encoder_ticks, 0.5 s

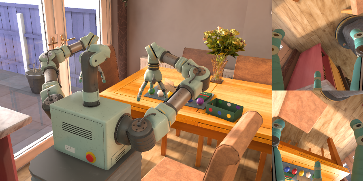R joints 113 20 -83 95 -112 127 124, 450 -51 1052, 0 0 -100, 0 100 0, 142, tips 0 -82 147, 71 41 147, -71 41 147. L joints 118 51 -100 77 -125 134 -114, 521 395 1042, 0 0 -100, 0 -100 0, 142, tips 0 82 147, 71 -41 147, -71 -41 147. Torso joints 257. Base. Camera -726 -631 1619, 80 46 -38, 50 -86 1
3332,2275,1098,3130,772,3494,3457,142,0,-82,147,71,41,147,-71,41,147,3396,2630,911,2921,621,3577,753,142,0,82,147,71,-41,147,-71,-41,147,257,0,0,2048

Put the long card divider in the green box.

3331,2278,1099,3132,773,3493,3457,142,0,-82,147,71,41,147,-71,41,147,3396,2629,912,2923,621,3578,756,142,0,82,147,71,-41,147,-71,-41,147,257,31,125,2072
